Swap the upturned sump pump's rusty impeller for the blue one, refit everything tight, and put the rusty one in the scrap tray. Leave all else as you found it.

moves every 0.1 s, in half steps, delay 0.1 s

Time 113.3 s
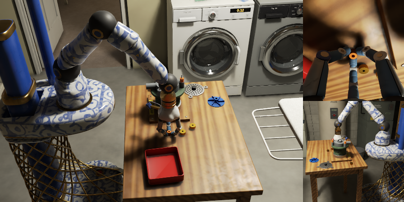C537 R508742512500600500584500555014t500484646i512508646m486507646e454618514

Rt500494500i506503500m495503500
R500496500t500492500i509505500m493504500
R500480500
R499460502500498500500
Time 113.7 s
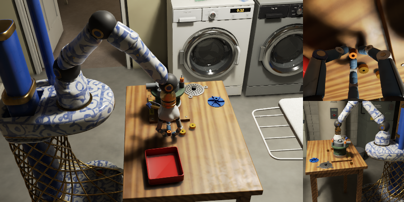C537 R508741512500600500584500555027t500477646i518511646m481510646e454618514

R502434511500496500500t500499501i502501500
R508416521500490500500m499501501
R513410536500482500500
R517410551500476500500
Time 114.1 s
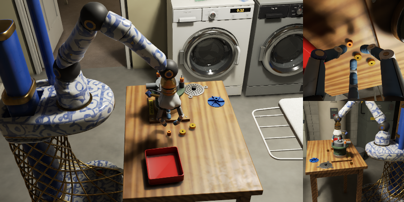C537 R510726515501600499580500560033t500475647i521513647m479512646e448611517

R521416563502474501500
R524422570502474501500
R527430574499472502500
R530436580500472500500
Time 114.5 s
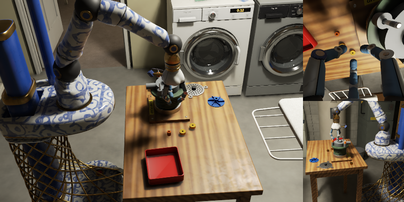C537 R515707529500600500567500574033t500475647i521513647m478512647e443606524

R532442584502474501500
R531448586502474501500
R530464580500480500500e526512514
R524482570500488500500
